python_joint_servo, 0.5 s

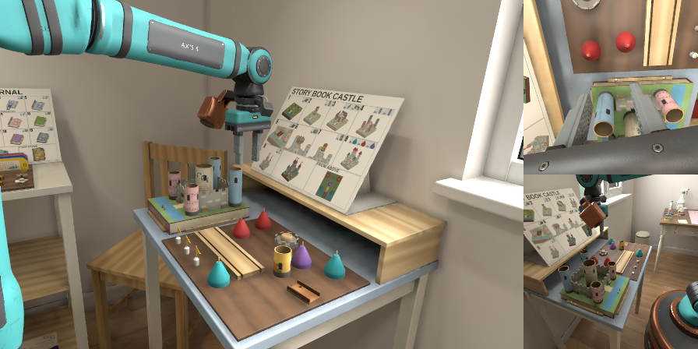R joints -30 -3 101 0 81 -87, 552 285 198, 1 0 -100, -89 -46 -1, 45. Camera 335 -547 415, 28 91 -29, 96 -28 4
arm.servo_j([-0.526, -0.052, 1.764, 0.000, 1.421, -1.518])
arm.gripper.move(0.045)

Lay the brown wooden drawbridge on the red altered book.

arm.servo_j([-0.281, -0.120, 1.834, -0.005, 1.420, -1.760])
